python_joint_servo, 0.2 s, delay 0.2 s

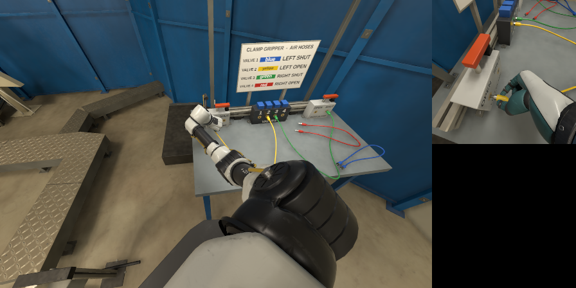R joints 30 23 58 -16 -81 140, 521 -563 68, 55 -22 -80, -66 -70 -26, 3, tips 16 35 125, 16 60 126, 7 45 63, -10 43 56, -22 42 51. Torso joints 438. Base. Head -48 49. Camera 44 -63 688, 44 -49 -76, -74 -67 0
arm.servo_j([0.531, 0.403, 1.021, -0.283, -1.415, 2.437])
arm.gripper.move(0.003)
arm.move_thumb(0.016, 0.035, 0.125)
arm.move_index(0.016, 0.060, 0.126)
arm.move_middle(0.007, 0.045, 0.063)
arm.move_ring(-0.010, 0.043, 0.056)
arm.move_little(-0.022, 0.042, 0.051)
torso.move(0.438)
base.move(0.000, 0.000, 0.000)
head.move(-0.839, 0.856)

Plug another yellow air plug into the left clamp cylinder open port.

arm.servo_j([0.597, 0.394, 0.915, -0.309, -1.366, 2.438])
arm.gripper.move(0.000)
arm.move_thumb(0.021, 0.059, 0.114)
arm.move_index(0.020, 0.035, 0.115)
arm.move_ring(-0.010, 0.042, 0.056)
arm.move_little(-0.021, 0.042, 0.051)
